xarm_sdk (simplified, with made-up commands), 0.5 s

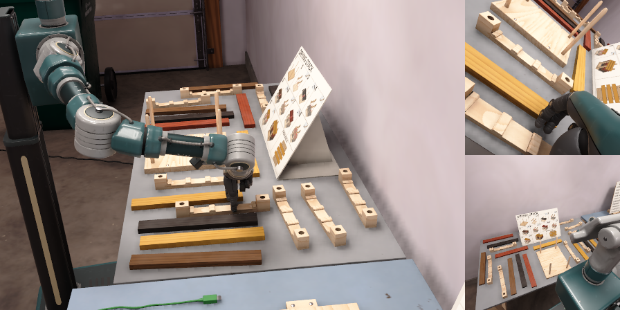R 463 -434 30, -1 1 -100, 13 99 1, 37, tips 15 21 124, 24 73 125, 6 73 125, -10 40 66, -22 39 60. Base. Camera 243 -1647 796, 16 88 -46, 98 -20 -5
arm.set_servo_cartesian([462.7, -433.8, 30.2, 179.7, -0.4, 172.7])
arm.set_gripper_position(328)
arm.move_thumb(15.0, 20.6, 124.5)
arm.move_index(23.6, 72.7, 125.4)
arm.move_middle(6.0, 72.6, 125.0)
arm.move_ring(-9.7, 40.5, 66.1)
arm.move_little(-21.7, 38.9, 59.9)
base.move(0.0, 0.0, 0.0)

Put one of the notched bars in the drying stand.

arm.set_servo_cartesian([461.6, -434.0, 18.5, 179.7, -0.4, 172.7])
arm.set_gripper_position(325)
arm.move_thumb(15.1, 20.5, 124.5)
arm.move_index(23.6, 72.8, 125.4)
arm.move_middle(6.0, 72.4, 125.4)
arm.move_ring(-9.7, 40.5, 65.4)
arm.move_little(-21.5, 38.9, 60.0)
